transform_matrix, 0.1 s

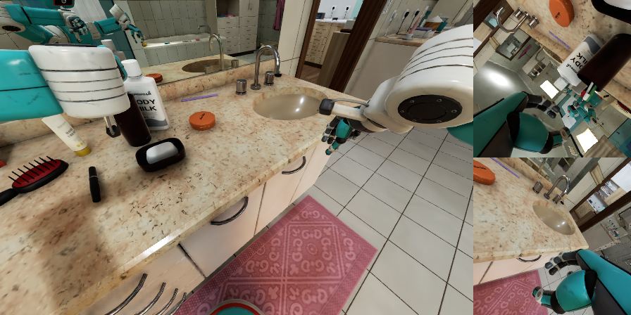R 383 -131 957, 2 14 -99, 98 -19 -1, 24, tips 10 14 82, 16 48 83, 4 47 83, -7 27 44, -14 25 39. L 398 294 1053, 25 95 -17, -97 26 1, 19, tips 10 -16 82, 15 -46 83, 4 -45 83, -7 -26 43, -14 -25 39. Camera 138 10 1146, 70 9 -70, 13 -99 0
right matrix: 0.188 0.982 0.020 0.383 0.971 -0.189 0.144 -0.131 0.145 -0.007 -0.989 0.957; gripper: 0.024; thumb: 0.010 0.014 0.082; index: 0.016 0.048 0.083; middle: 0.004 0.047 0.083; ring: -0.007 0.027 0.044; little: -0.014 0.025 0.039
left matrix: -0.052 -0.967 0.251 0.398 -0.162 0.256 0.953 0.294 -0.985 0.009 -0.169 1.053; gripper: 0.019; thumb: 0.010 -0.016 0.082; index: 0.015 -0.046 0.083; middle: 0.004 -0.045 0.083; ring: -0.007 -0.026 0.043; little: -0.014 -0.025 0.039

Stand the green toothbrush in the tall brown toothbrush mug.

done
